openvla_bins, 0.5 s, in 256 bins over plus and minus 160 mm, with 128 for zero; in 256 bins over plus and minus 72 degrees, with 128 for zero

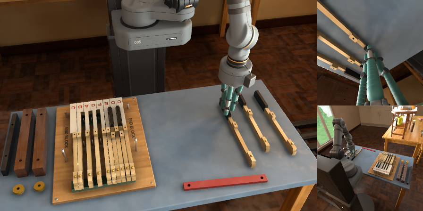R 245 9 1170, -1 73 68, -98 13 -15, 23. Base. Camera 840, 0 -74 -67

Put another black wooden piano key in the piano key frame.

128 130 130 128 128 128 25 128 128 128
